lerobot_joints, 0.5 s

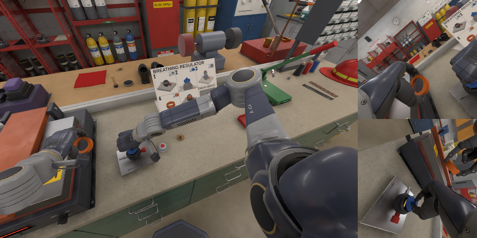R joints 22 89 -113 94 65 -24 -9, 496 47 104, 44 1 -90, 1 100 1, 1, tips 16 35 123, 16 58 125, 7 45 63, -10 43 56, -22 42 51. L joints 67 98 -107 128 18 -49 92, 489 189 221, 40 -7 -91, -91 11 -41, 53, tips 14 -12 124, 23 -79 125, 6 -79 126, -10 -43 56, -22 -42 51. Torso joints 671. Base. Head -22 47. Camera 108 -29 652, 63 -26 -73, -38 -93 0
{"right_j1.pos": 21.7, "right_j2.pos": 89.3, "right_j3.pos": -113.5, "right_j4.pos": 93.7, "right_j5.pos": 65.3, "right_j6.pos": -24.3, "right_j7.pos": -9.0, "right_grip.pos": 1, "right_thumb_x.pos": 15.7, "right_thumb_y.pos": 35.3, "right_thumb_z.pos": 123.5, "right_index_x.pos": 15.9, "right_index_y.pos": 57.9, "right_index_z.pos": 124.6, "right_middle_x.pos": 6.8, "right_middle_y.pos": 45.0, "right_middle_z.pos": 62.5, "right_ring_x.pos": -10.4, "right_ring_y.pos": 43.1, "right_ring_z.pos": 56.1, "right_little_x.pos": -21.8, "right_little_y.pos": 41.7, "right_little_z.pos": 50.8, "left_j1.pos": 66.5, "left_j2.pos": 97.6, "left_j3.pos": -107.3, "left_j4.pos": 128.0, "left_j5.pos": 17.8, "left_j6.pos": -49.2, "left_j7.pos": 91.5, "left_grip.pos": 55, "left_thumb_x.pos": 14.1, "left_thumb_y.pos": -11.6, "left_thumb_z.pos": 124.2, "left_index_x.pos": 23.5, "left_index_y.pos": -78.9, "left_index_z.pos": 125.2, "left_middle_x.pos": 6.2, "left_middle_y.pos": -79.5, "left_middle_z.pos": 125.9, "left_ring_x.pos": -9.9, "left_ring_y.pos": -42.9, "left_ring_z.pos": 55.7, "left_little_x.pos": -22.1, "left_little_y.pos": -41.8, "left_little_z.pos": 51.1, "t1.pos": 670.7, "forward.pos": 0.0, "left.pos": 0.0, "turn_left.pos": 0.0, "pan.pos": -22.1, "tilt.pos": 47.1}

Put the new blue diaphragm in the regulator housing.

{"right_j1.pos": 21.8, "right_j2.pos": 86.4, "right_j3.pos": -114.2, "right_j4.pos": 92.5, "right_j5.pos": 62.2, "right_j6.pos": -23.7, "right_j7.pos": -8.6, "right_grip.pos": 0, "right_thumb_x.pos": 17.2, "right_thumb_y.pos": 47.0, "right_thumb_z.pos": 119.5, "right_index_x.pos": 17.7, "right_index_y.pos": 46.1, "right_index_z.pos": 120.3, "right_middle_x.pos": 6.7, "right_middle_y.pos": 45.0, "right_middle_z.pos": 62.4, "right_ring_x.pos": -10.5, "right_ring_y.pos": 43.4, "right_ring_z.pos": 55.9, "right_little_x.pos": -21.4, "right_little_y.pos": 41.7, "right_little_z.pos": 50.8, "left_j1.pos": 66.5, "left_j2.pos": 97.6, "left_j3.pos": -107.3, "left_j4.pos": 128.0, "left_j5.pos": 17.8, "left_j6.pos": -49.3, "left_j7.pos": 91.5, "left_grip.pos": 39, "left_thumb_x.pos": 14.9, "left_thumb_y.pos": -31.6, "left_thumb_z.pos": 121.2, "left_index_x.pos": 22.2, "left_index_y.pos": -69.9, "left_index_z.pos": 124.1, "left_middle_x.pos": 6.2, "left_middle_y.pos": -68.5, "left_middle_z.pos": 123.7, "left_ring_x.pos": -10.1, "left_ring_y.pos": -42.3, "left_ring_z.pos": 56.2, "left_little_x.pos": -21.7, "left_little_y.pos": -41.8, "left_little_z.pos": 51.2, "t1.pos": 670.7, "forward.pos": -0.2, "left.pos": -0.2, "turn_left.pos": 0.0, "pan.pos": -22.0, "tilt.pos": 47.1}
